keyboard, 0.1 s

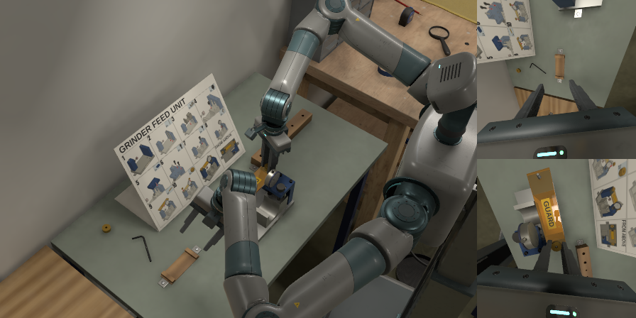R 146 1365 1152, 0 100 -1, -50 0 87, 24. L -57 1299 851, -39 92 6, 81 37 -46, 66. Camera 1487, 3 76 65, 100 -4 0

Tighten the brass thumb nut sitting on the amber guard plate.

R> e11 x24
